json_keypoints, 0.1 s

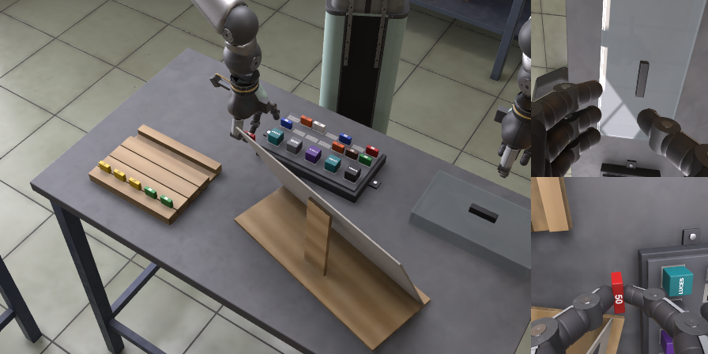R 473 -264 970, -7 2 -100, -88 46 7, 3, tips 0 -12 144, 23 81 144, 0 9 146, -23 78 145. L 587 277 1056, -6 3 -100, 89 -45 -7, 29, tips 0 24 145, 23 -23 147, 0 -23 147, -23 -23 147. Base. Camera 1553 -99 2075, -65 -8 -76, -11 99 -1
{"right": {"points": [480.8, -266.4, 1090.1, 483.1, -269.3, 969.6, 462.6, -258.5, 971.2], "thumb": [0.0, -12.3, 144.0], "index": [23.0, 80.7, 143.8], "middle": [0.0, 8.6, 145.8], "ring": [-23.0, 78.0, 144.9]}, "left": {"points": [594.8, 273.1, 1175.5, 609.2, 266.0, 1054.0, 565.2, 288.3, 1057.5], "thumb": [0.0, 24.2, 144.8], "index": [23.0, -22.9, 146.9], "middle": [0.0, -22.9, 146.9], "ring": [-23.0, -22.9, 146.9]}, "base": [0.0, 0.0, 0.000]}

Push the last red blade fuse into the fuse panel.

{"right": {"points": [454.1, -218.6, 1090.3, 454.4, -220.4, 969.9, 436.7, -211.1, 971.4], "thumb": [0.0, -0.2, 138.9], "index": [23.0, 77.7, 144.8], "middle": [0.0, -10.4, 136.8], "ring": [-23.0, 77.2, 145.1]}, "left": {"points": [594.8, 273.3, 1175.3, 609.5, 266.1, 1053.8, 565.2, 288.5, 1057.3], "thumb": [0.0, 24.6, 144.9], "index": [23.0, -23.3, 147.0], "middle": [0.0, -23.3, 147.0], "ring": [-23.0, -23.3, 147.0]}, "base": [0.0, 0.1, 0.000]}
